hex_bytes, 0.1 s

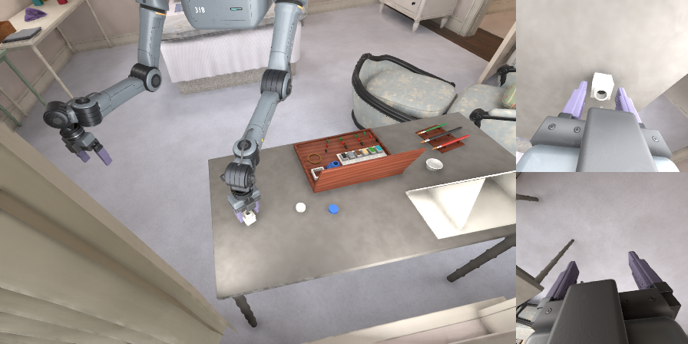R -682 622 649, 0 100 0, -97 0 23, 94. L -102 738 450, 0 100 0, -83 0 -56, 54. Base. Camera 789, -7 75 65, 100 9 0

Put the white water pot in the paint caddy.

8008008008008008000008018008368008008006BE800800800
